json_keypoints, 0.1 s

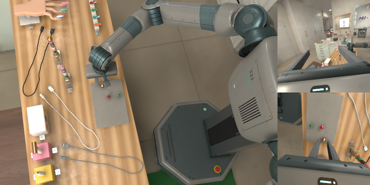R 599 -249 859, 0 0 -100, 100 4 0, 31. L 633 274 1283, 60 -80 -7, -80 -60 0, 128. Base. Camera 602 218 2115, -12 -30 -95, -99 13 9
{"right": {"points": [599.0, -249.0, 979.0, 573.7, -249.9, 859.0, 624.7, -247.7, 859.0]}, "left": {"points": [561.2, 369.7, 1291.5, 573.7, 229.5, 1283.2, 692.2, 318.3, 1282.8]}, "base": [0.0, 0.0, 0.000]}

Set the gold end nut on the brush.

{"right": {"points": [599.2, -249.6, 962.2, 573.9, -250.5, 842.1, 624.9, -248.3, 842.2]}, "left": {"points": [561.4, 369.7, 1291.3, 573.9, 229.5, 1283.1, 692.4, 318.2, 1282.8]}, "base": [0.1, 0.0, 0.000]}
